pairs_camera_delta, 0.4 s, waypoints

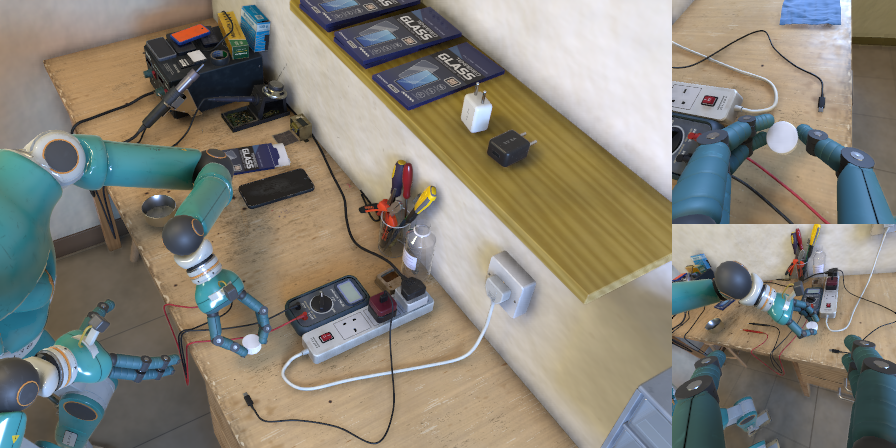R -315 177 1153, 47 -14 87, 75 59 -30, 126, tips 0 -75 146, 12 74 147, -12 74 147. L -156 217 1340, 49 84 23, -77 54 -36, 26, tips 0 22 145, 12 -19 146, -12 -24 147. Camera 1178, 3 -70 -72

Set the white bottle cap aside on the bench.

R: position x=+0 y=+0 z=+0 rotation rx=-0.2 ry=+0.0 rz=-0.2 | L: position x=-4 y=+38 z=+27 rotation rx=-0.2 ry=+0.2 rz=+0.3 grip=-15 thumb thumb_x=+0 thumb_y=-4 thumb_z=-1 index index_x=+0 index_y=+0 index_z=+0 middle middle_x=+0 middle_y=+6 middle_z=-1
